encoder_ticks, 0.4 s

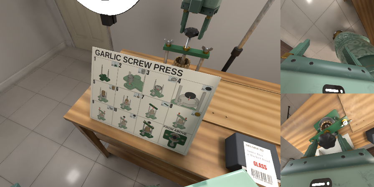R joints 128 39 -114 68 149 -113 117, 592 -320 1078, 0 0 -100, -82 -58 0, 66. L joints -34 31 7 125 56 -95 41, 193 362 656, 0 0 -100, 0 -100 0, 110. Torso joints 274. Base. Camera 166 -18 1303, 61 -14 -78, -23 -97 0
3502,2489,747,2820,3738,764,3377,66,1656,2406,2130,3466,2686,971,2513,110,274,0,0,2048

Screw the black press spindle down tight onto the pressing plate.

3422,2509,900,2821,3695,664,2861,66,1656,2406,2130,3465,2686,971,2513,110,274,0,0,2048
